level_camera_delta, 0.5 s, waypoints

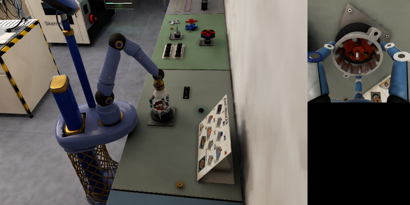R -56 1156 1319, 0 100 -1, 99 -1 -16, 111, tips 0 -67 148, 54 30 147, -53 31 147. Base. Camera 1249, -6 65 76, 100 9 0

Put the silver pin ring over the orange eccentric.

R500533500500500500485t500522501i469483497m531483497
